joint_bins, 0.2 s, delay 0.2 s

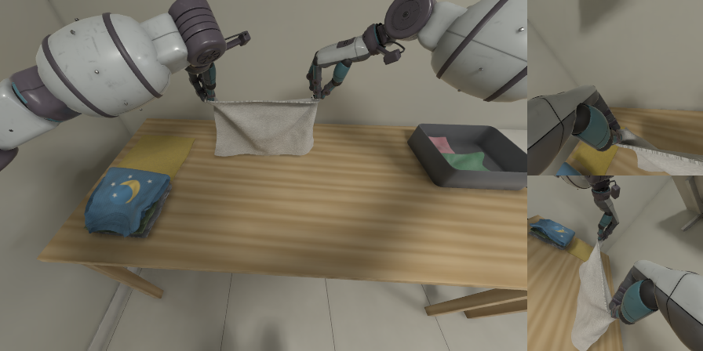R joints 113 53 -78 96 102 -53 -28, 807 -173 1104, 20 10 -97, 42 89 18, 0, tips 16 49 153, 26 59 153, 5 68 155. L joints 107 41 -72 110 38 -103 93, 805 171 1100, 22 0 -98, -79 -59 -18, 0, tips 22 -46 153, 25 -66 155, 6 -61 155. Torso joints 443. Base. Head 0 49. Camera 213 0 1395, 66 0 -75, 0 -100 0

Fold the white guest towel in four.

124 121 129 111 135 125 113 0 128 128 128 128 128 128 128 128 128 126 120 127 113 125 131 128 0 128 128 128 128 128 128 128 128 128 128 128 128 128 128 128
